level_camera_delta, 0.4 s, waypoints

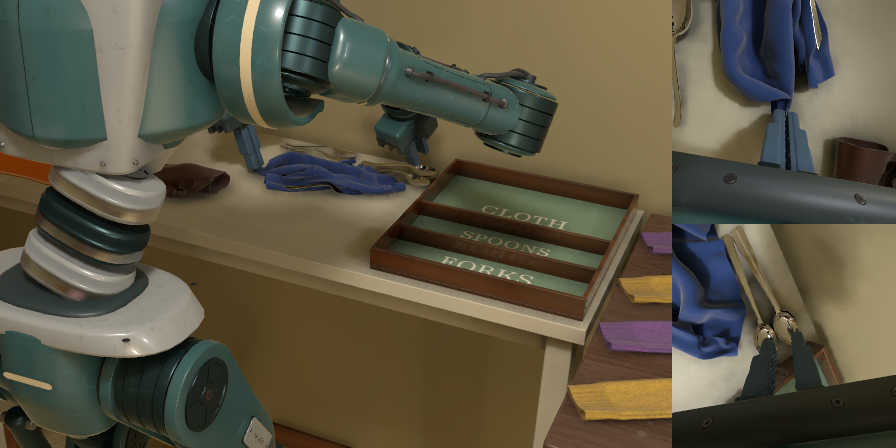R 138 662 1512, 23 85 48, 56 -52 65, 17. L -129 694 1547, 27 96 -7, -58 11 -81, 2. Base. Camera 719, 0 46 89, 100 -1 0

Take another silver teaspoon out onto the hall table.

R499500499499500500500 L500500500500500500510 B500500500
